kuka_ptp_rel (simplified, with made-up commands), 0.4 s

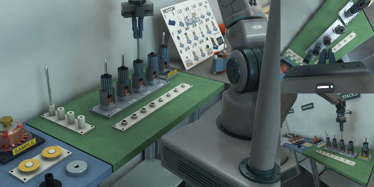R joints 27 35 27 84 -17 65 29, 620 -90 1020, 0 0 -100, -43 -90 0, 8. Torso joints 520. Camera -407 765 1407, 69 -58 -43, -65 -76 -1

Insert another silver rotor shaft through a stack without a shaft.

PTP_REL {A1 0.21, A2 2.99, A3 0.10, A4 3.08, A5 -2.40, A6 -5.45, A7 1.90}
GRIP(0.2)
